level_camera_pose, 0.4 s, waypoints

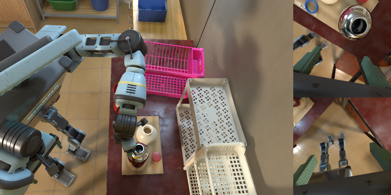R -251 726 186, 0 100 0, -43 0 -90, 110. L -10 922 322, 0 100 1, 38 1 -93, 86. Base. Camera 1211, 8 85 52, 100 -9 0
R437682297500600500457500410110 L497731330500600501538501407086 B500500500

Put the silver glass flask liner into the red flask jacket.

L515734330500600501524500403086
